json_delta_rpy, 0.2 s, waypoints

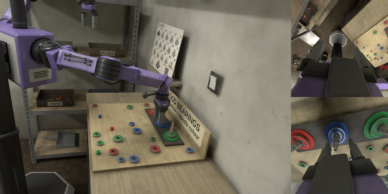R 450 -597 923, 0 0 -100, -59 -81 0, 59. L 493 50 1316, 0 0 -100, 0 -100 0, 94. Base. Camera -412 -1122 1481, 74 54 -40, 62 -78 11

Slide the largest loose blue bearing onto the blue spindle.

{"right": {"position": {"x": -58.1, "y": 18.3, "z": 11.8}, "rotation": {"roll": 0.2, "pitch": 0.0, "yaw": 0.0}}, "left": {"position": {"x": -1.2, "y": 0.4, "z": 0.5}, "rotation": {"roll": 0.0, "pitch": -0.1, "yaw": 0.0}}}
